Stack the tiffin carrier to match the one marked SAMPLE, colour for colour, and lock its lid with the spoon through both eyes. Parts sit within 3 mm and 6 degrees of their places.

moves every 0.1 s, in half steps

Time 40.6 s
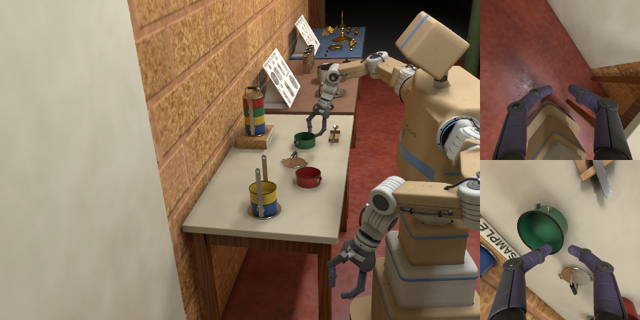C526 R566726768467594506563526427025t500479646i500521646e631641735 L543716488457590498439473575025t500521645i500480646e610636453

R500548498500504500500
R500544498
R502534498
R502520498
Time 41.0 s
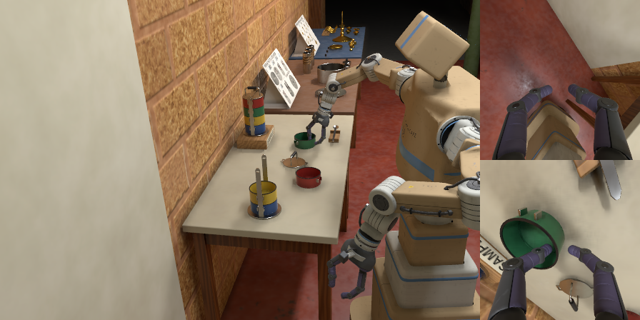C526 R565737768468594506561526425025t500479646i500521646e628643734 L543716488457590498439473575025t500521645i500480646e610636453

R502508500
hold
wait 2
Rt500504500i500496500
hold
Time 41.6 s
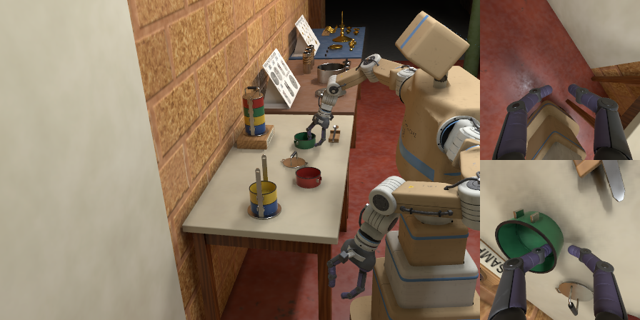C526 R565739768467594506561526425024t500480646i500520646e627644734 L543716488457590498439473575025t500521645i500480646e610636453

Rt500504500
Rt500504500i500496500
Rt500504500
Rt500504500i500496500
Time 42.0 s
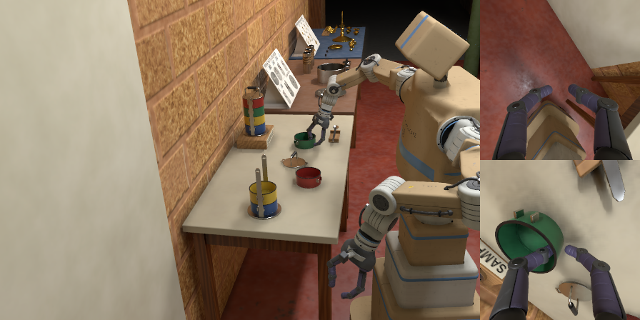C526 R565739768467594506561526425012t500486646i500515646e627644734 L543716488457590498439473575025t500521645i500480646e610636453

Rt500504500i500496500
Rt500504500
Rt500504500i500496500
Rt500504500i500496500
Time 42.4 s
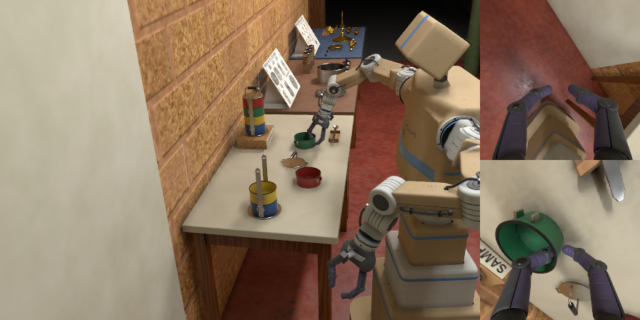C526 R565739768467594506561526425004t500490646i500511646e627644734 L543716488457590498439473575025t500521645i500480646e610636453

Rt500499500
Rt500499500i500496500
Rt500501500i500499500
Rt500510496i500488494
Rt500518491i500477487
Rt500523487i500469480
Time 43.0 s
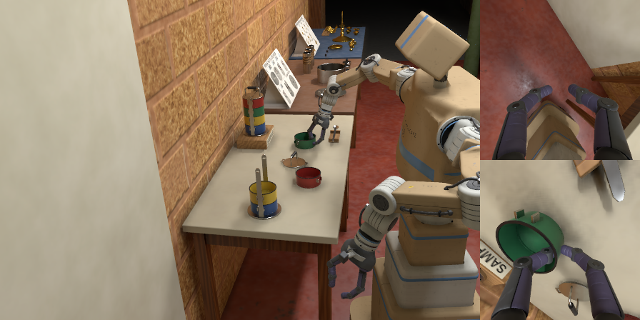C526 R565739768467594506561526425000t500493645i500507645e627644734 L543716488457590498439473575025t500521645i500480646e610636453

Rt500521488
R502488498i500471482
R502474496
R497456486502498502500t500521488
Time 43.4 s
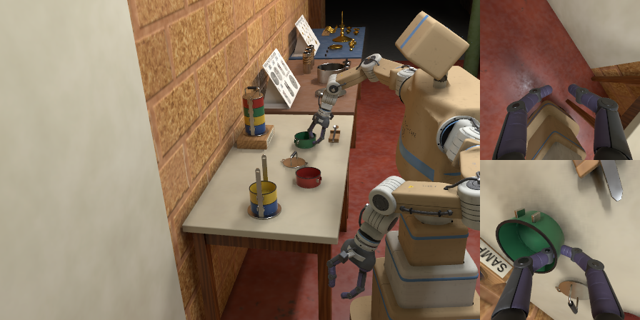C526 R565737768467594506561526425000t500494645i500507645e628643734 L543716488457590498439473575025t500521645i500480646e610636453

R488440467500496502500
R480436442500492502500
R471442419498486502500
R466448407498484502500
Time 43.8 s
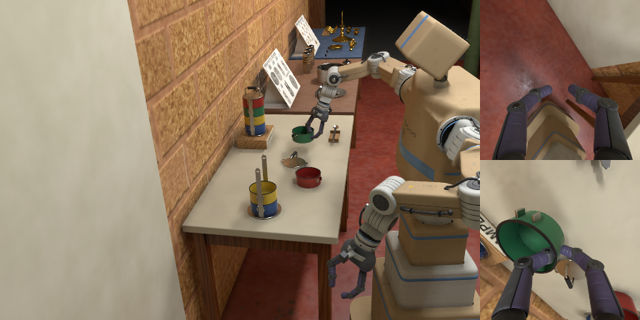C526 R561725757465594505565527429000t500494645i500507645e634641735 L543716488457590498439473575025t500521645i500480646e610636453

R461450402498484500500
R463450399498484500500
R463450399498484502500
R463450399496484502500
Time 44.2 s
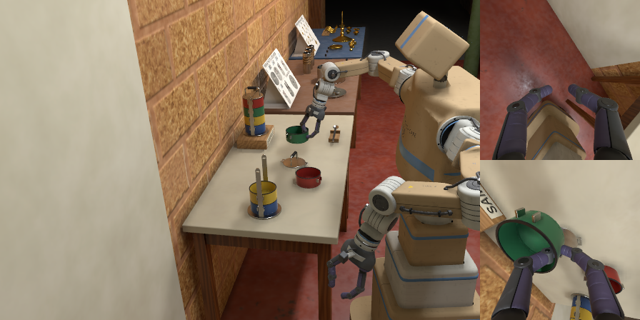C526 R553716737464593500572528436000t500494645i500507645e631639735 L543716488457590498439473575025t500521645i500480646e610636453

R463452399496482500500
R463452399498482500500
R461450400498484502500e448470485
R463450403496484502500
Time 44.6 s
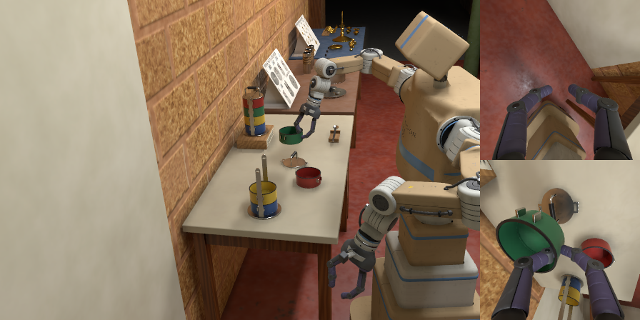C526 R545706716464593495579527445000t500494645i500507645e622635733 L543716488457590498439473575025t500521645i500480646e610636453

R463450403496484502500
R465452403498484500500
R463450399498482502500
R463450401498484502500
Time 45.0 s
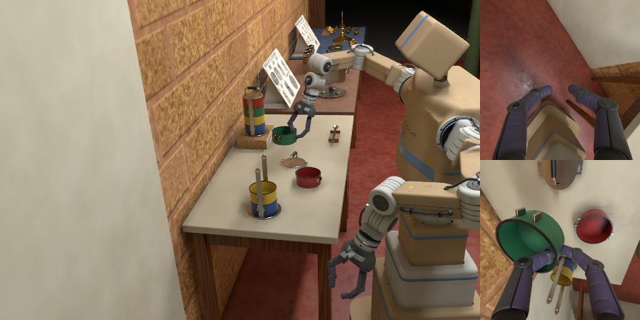C526 R537697696464593489585527454000t500494645i500506645e610628728 L543716488457590498439473575025t500521645i500480646e610636453

R463450401496484502500
R463450403496484502500
R465452403496484500500e440462446
R463452399498484500500
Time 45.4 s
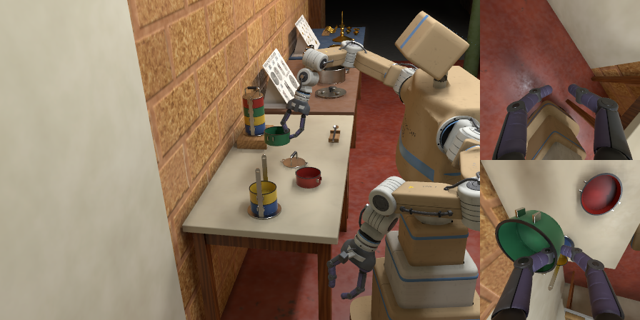C526 R529687675465592483589527464000t500494645i500507645e597622718 L543716488457590498439473575025t500521645i500480646e610636453

R463456401498484502500
R461466400498484502500
R461474398498484502500
R461484400498486502500
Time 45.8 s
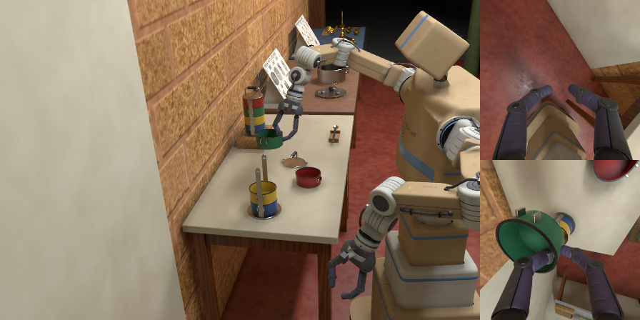C526 R521680654467592479593527474000t500494645i500506645e585616703 L543716487457590498439473575025t500521645i500480646e610636453

R461494402498488502500
R467500413500490502500
R472500429500492502500
R480498448498494502500
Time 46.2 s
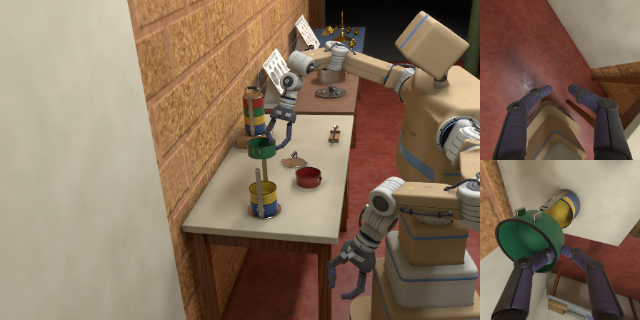C526 R513680635469592476594527481000t500494645i500506645e576615687 L543716487457590498439473575025t500521645i500480646e610636453

R486498465498496502500
R494498481
R499498492
R502496500500500502500
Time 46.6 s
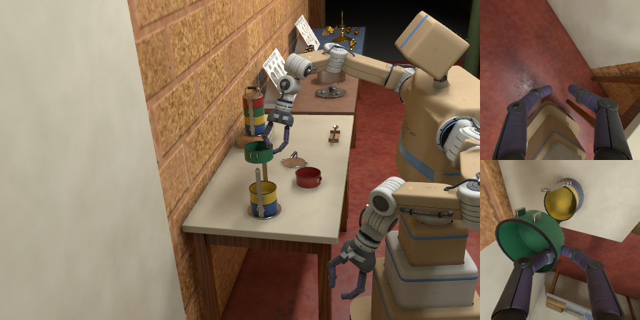C526 R511680630469592475595527482000t500494645i500506645e575615682 L543716487457590498439472575025t500521645i500480646e610636453

hold
hold
hold
R502498504
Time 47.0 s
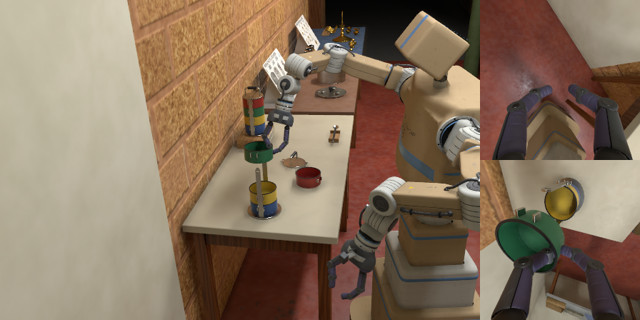C526 R511680630469592475595527483000t500494645i500506645e575615682 L543716487457590498439472575025t500521645i500480646e611636453

R505498508
hold
hold
hold
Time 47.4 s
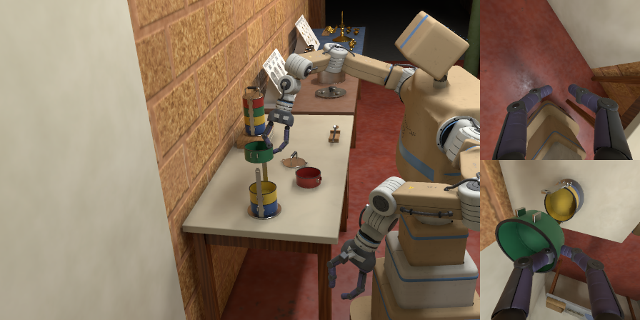C526 R511680630469592475595527483000t500494645i500506645e575615682 L543716487457590498439472575025t500521645i500480646e611636453

R505504512500498502500
R506512521500496502500
R509518525500494502500t500522487i500472483
R507520523
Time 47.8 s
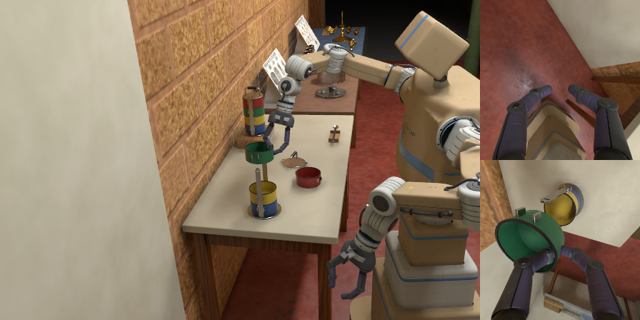C526 R512683634469592475595528485000t500494645i500507645e575617686 L543716487457590498439472575025t500521645i500480646e611636453

R506518515500496502500e503508514
R505516510
R504512504
R504512504502500500500
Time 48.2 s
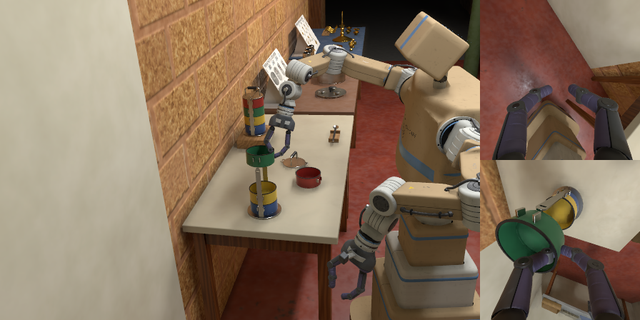C526 R512687635469591475595529487000t500494645i500507645e576619688 L543716487457590498439472575025t500521645i500480646e611636453

R502510502504500500500
R502508500506500499500
R502506498508502499500
R502506500508502499500
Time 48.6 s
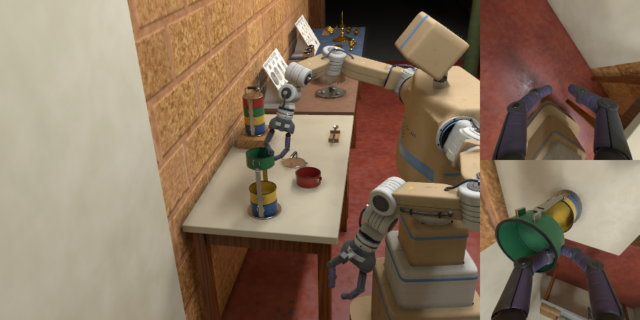C526 R512690635470593479595528487000t500494645i500507645e575619686 L543716487457590498439472575025t500521645i500480646e611636453

R502510500506500499500
R502514500506500499500
R502520500
R504526500
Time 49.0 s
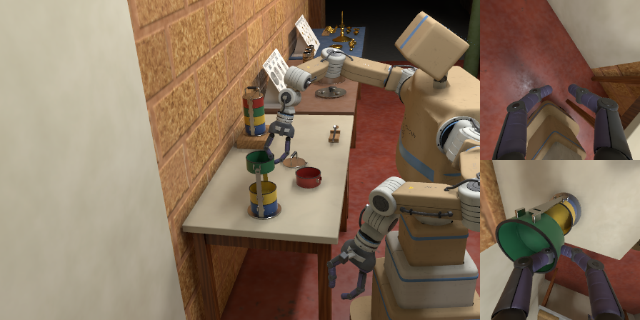C526 R512694635470594482595528488000t500494645i500507645e573620683 L543716487457590498439472575025t500521645i500480646e611636453

R504524502
R502518504
R502510504
hold
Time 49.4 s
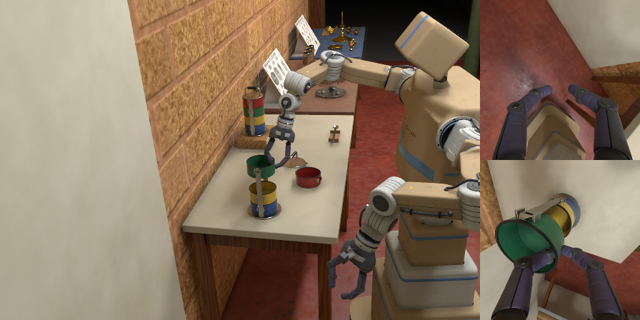C526 R512698635470594482595528488000t500494645i500507645e573623683 L543716487457590498439472575025t500521645i500480646e611636453

hold
hold
R502510502500500498500
R502526502
R502544502500502498500
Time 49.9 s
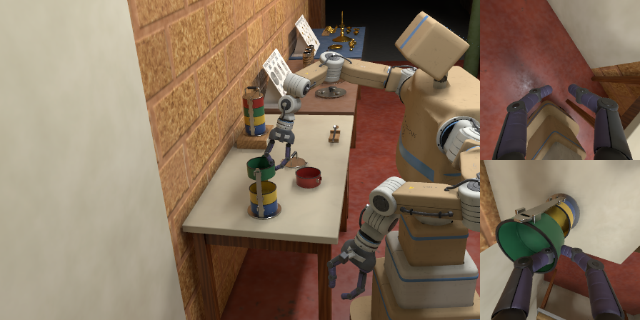C526 R512700635471594482596527488000t500494645i500507645e572624683 L543716487457590498439472575025t500521645i500480646e611636453

R502556504
R502554504
R502542504500500500500
R502528502
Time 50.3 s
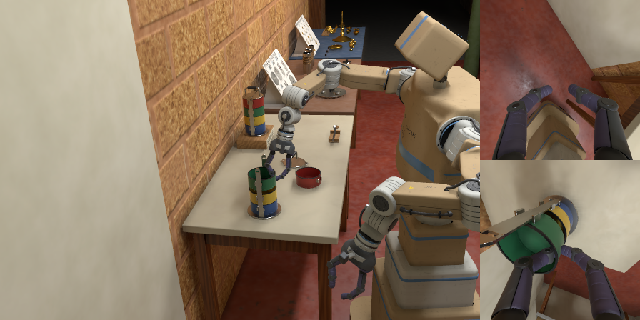C526 R512711635472594483596526488000t500494645i500507645e571631682 L543716487457590498439473575025t500521645i500480646e611636453

R502518502
R502508502
hold
hold
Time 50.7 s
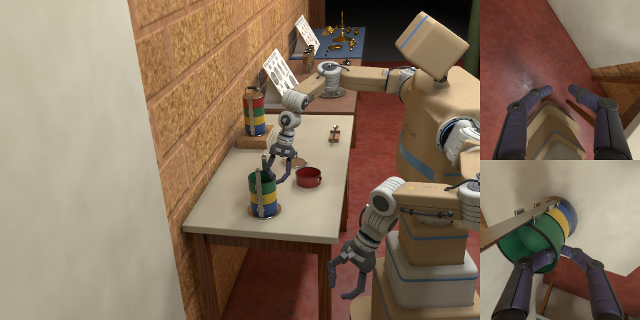C526 R512714635472594483596526488000t500494645i500507645e571632682 L543716487457590498439472575025t500521645i500480646e611636453

Rt500517491i500478489
Rt500506497i500492497
Rt500499500i500501500
Rt500497500i500503500
Rt500495500i500504500
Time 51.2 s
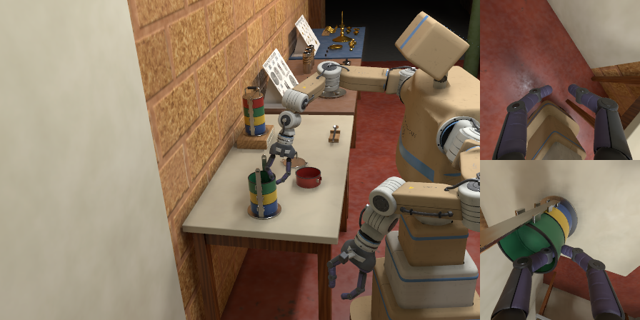C526 R512714635472594483596526488001t500491646i500509645e571632682 L543716487457590498439472575025t500521645i500480646e611636453

Rt500487500i500512501
Ri500514501
R504498502i500508501
Rt500498500
